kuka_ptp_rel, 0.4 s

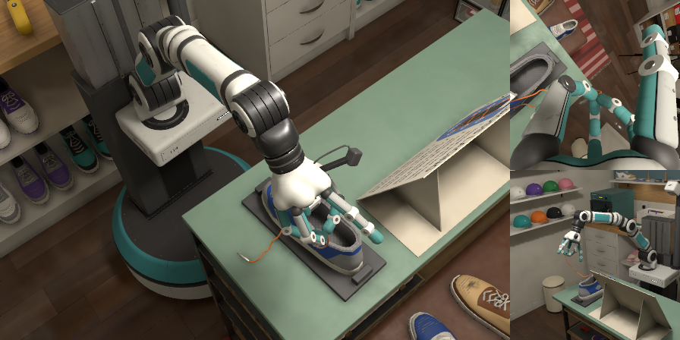R joints 9 29 45 5 71 81, 783 -88 285, 56 0 -83, 0 -100 0, 2, tips 0 -8 134, 97 -31 142, 6 7 134, -7 8 134, -94 -30 142. Torso joints 453. Base. Camera 1087 -420 1114, -48 33 -81, 66 75 -8

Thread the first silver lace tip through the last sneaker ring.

PTP_REL {A1 -0.04, A2 -0.20, A3 0.08, A4 -0.03, A5 0.11, A6 0.06}
GRIP(0.0)
